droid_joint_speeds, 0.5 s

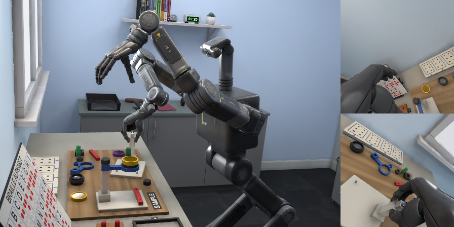R joints 129 20 -114 120 81 -86 123, 437 -78 132, -2 -2 -100, 89 -45 -1, 14, tips 16 30 124, 25 59 125, 7 59 125, -10 43 56, -22 41 51. L joints 118 18 -50 56 57 -109 27, 598 179 441, 0 0 -100, -100 0 0, 96, tips 15 12 123, 21 -106 124, 4 -106 125, -13 -107 122, -28 -104 102. Torso joints 225. Base. Camera 974 1407 669, -42 -87 -25, -91 42 7

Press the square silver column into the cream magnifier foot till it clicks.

[0.00, 0.00, 0.00, 0.00, 0.00, 0.00, 0.00, 0.99, -0.006, -0.056, 0.025, 0.006, 0.027, 0.010, 0.003, 0.028, 0.013, 0.000, 0.000, 0.000, 0.000, 0.000, 0.000, 0.00, 0.01, 0.00, 0.02, 0.00, -0.01, 0.01, 0.00, 0.000, 0.000, 0.000, 0.000, 0.000, 0.000, 0.000, 0.000, 0.000, 0.000, 0.000, 0.000, 0.000, 0.000, 0.000, 0.001, 0.000, 0.000, 0.000]
